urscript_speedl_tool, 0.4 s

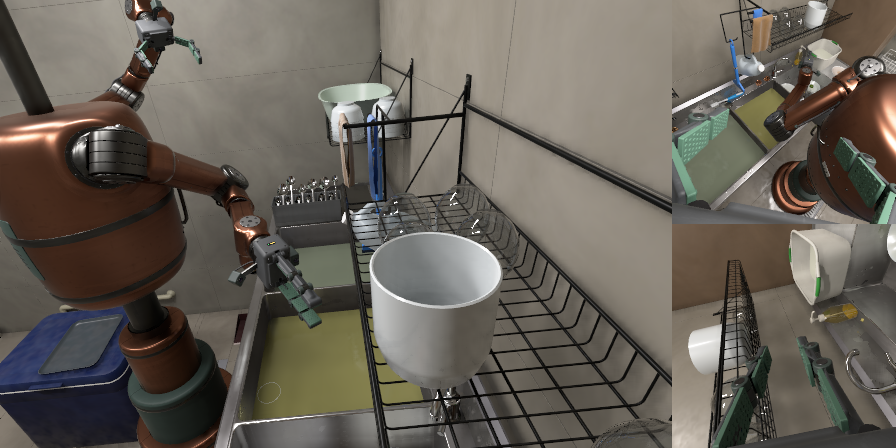R -89 439 492, 56 16 -82, -13 99 10, 40. L -494 50 1181, 50 63 -59, -79 5 -61, 138. Camera 1051, -5 48 88, 100 9 0

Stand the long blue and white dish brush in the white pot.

speedl(in_tool([-0.033, 0.034, -0.015, -0.08, 0.02, 0.11]), a=5) # right
rq_move(181) # right
speedl(in_tool([0.000, 0.000, 0.000, 0.00, 0.00, 0.00]), a=5) # left
rq_move(0) # left
